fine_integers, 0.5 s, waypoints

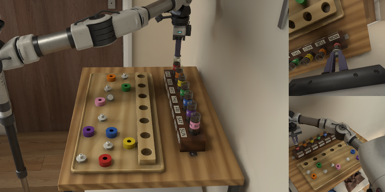R 776 428 145, 0 0 -100, -15 99 0, 11. Base. Camera 939 -804 696, -20 83 -53, 97 25 2
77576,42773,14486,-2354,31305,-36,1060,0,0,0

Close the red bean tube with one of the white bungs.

77530,42775,11796,-2114,31319,22,0,6,-2,1
